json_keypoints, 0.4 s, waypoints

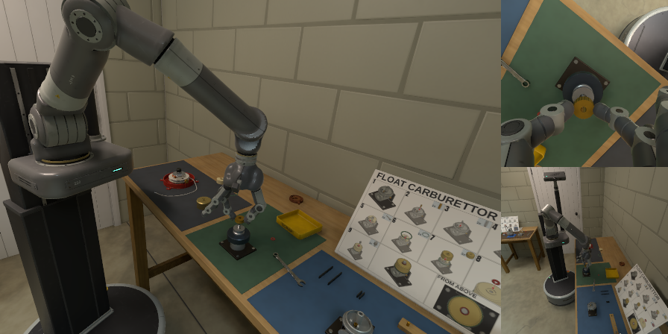R 566 210 982, -3 0 -100, -97 -24 3, 24, tips 0 -26 176, 30 103 173, 0 22 178, -30 95 177. Base. Camera 905 -392 1418, -43 82 -37, 87 49 8
{"arm": {"points": [569.3, 209.9, 1101.8, 587.0, 214.8, 981.1, 544.1, 204.3, 982.5], "thumb": [0.0, -26.0, 175.6], "index": [30.3, 103.1, 173.4], "middle": [0.0, 21.5, 177.8], "ring": [-30.3, 95.2, 176.5]}, "base": [0.0, 0.0, 0.000]}

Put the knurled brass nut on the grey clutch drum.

{"arm": {"points": [569.7, 209.3, 1098.6, 580.6, 211.8, 978.2, 551.9, 204.9, 979.1], "thumb": [0.0, -17.0, 172.7], "index": [30.3, 108.2, 169.8], "middle": [0.0, 8.0, 173.5], "ring": [-30.3, 94.9, 176.6]}, "base": [0.1, 0.0, 0.000]}
